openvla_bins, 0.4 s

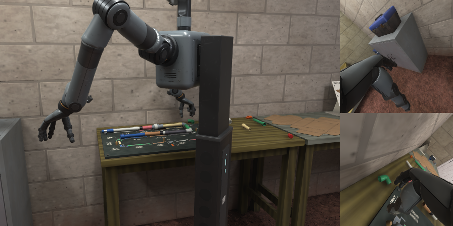R 116 13 1987, 1 98 22, 87 -12 47, 60, tips 16 9 123, 27 85 125, 6 85 125, -13 40 66. L -442 101 1153, -1 97 22, 94 8 -32, 96, tips 17 13 122, 29 -106 123, 6 -107 125, -18 -107 121. Base. Camera 543, 0 -97 -23

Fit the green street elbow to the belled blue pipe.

160 122 161 128 80 117 159 128 128 128 128 128 128 128 128 128 128 128 128 128 128 128 128 128 128 255 128 128 128 128 128 128 128 128 128 128 128 128 128 128 128
